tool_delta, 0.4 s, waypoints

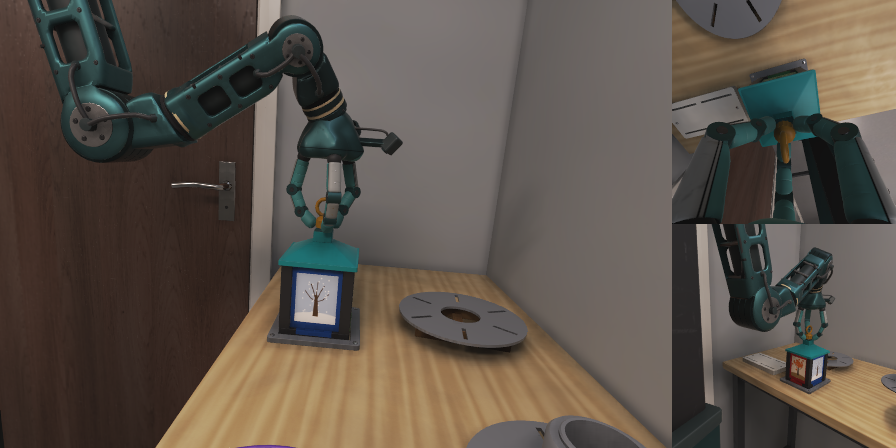R -10 104 561, 0 100 0, -75 0 -67, 25, tips 0 -20 151, 18 11 151, -18 10 151. Base. Camera 275, 1 19 98, 100 -7 0

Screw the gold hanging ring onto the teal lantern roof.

R500500500500500447480t500513495i482489491m517490491 B500500500
